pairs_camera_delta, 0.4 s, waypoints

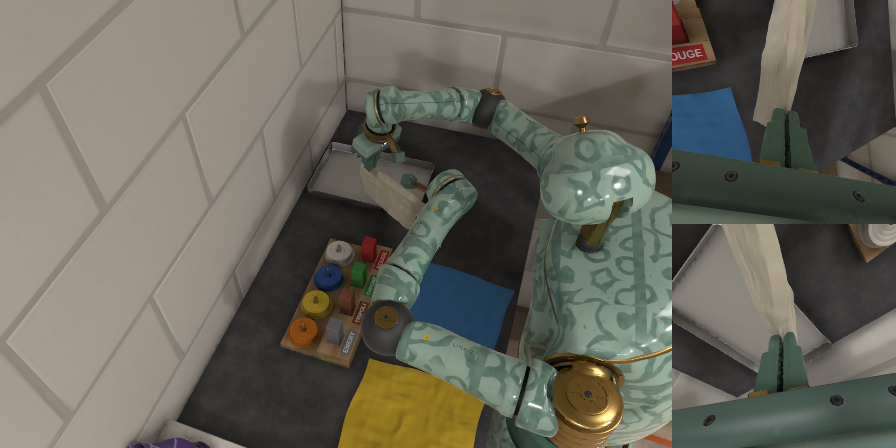R 82 -142 1447, -9 50 86, -74 54 -39, 2. L 219 -25 1339, 1 15 99, 69 -72 10, 2. Base. Camera 1987, -5 -64 -77

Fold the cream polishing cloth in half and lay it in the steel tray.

R: position x=-40 y=+17 z=-11 rotation rx=+2.1 ry=-9.8 rz=-8.4 grip=-2 | L: position x=-15 y=-11 z=+10 rotation rx=+4.3 ry=-4.5 rz=-13.2 grip=-2 | base forward=+0 left=+0 turn_left=+0.0
